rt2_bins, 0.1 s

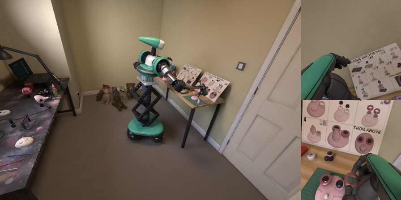R 540 -396 90, 6 51 -86, 99 -13 -1, 18, tips 17 23 106, 17 69 108, 6 43 67, -10 41 60, -22 40 54. L 490 306 316, 63 -23 -74, -77 -9 -63, 96, tips 15 12 123, 21 -106 124, 4 -106 125, -13 -107 122, -28 -104 102. Base. Camera -687 -1365 782, 41 76 -50, 90 -44 6

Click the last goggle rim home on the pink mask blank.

0 128 128 128 128 127 129 214 128 128 128 128 128 128 128 128 128 128 128 128 128 128 128 128 128 128 128 128 128 0 128 128 128 128 128 128 128 128 128 128 128 128 128 128 128 128 128 128
